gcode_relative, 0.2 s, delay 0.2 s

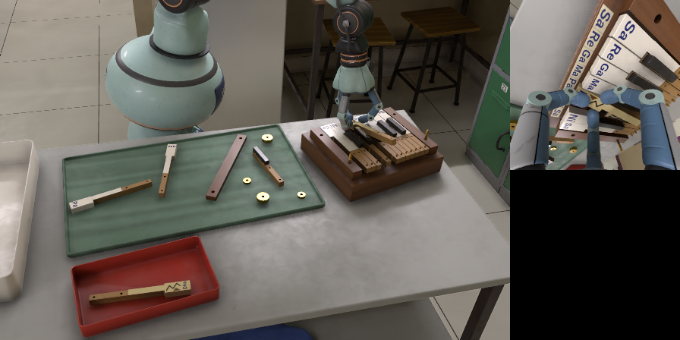R 400 -283 74, 11 -19 -98, 46 -86 21, 20, tips 0 -17 130, 17 7 132, -18 7 132. Base. Camera 192 -1398 818, -2 78 -63, 100 4 1

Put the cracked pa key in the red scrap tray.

G91 G1 X-1.2 Y-0.7 Z12.9 A0.0 B0.0 C0.0 S5.9
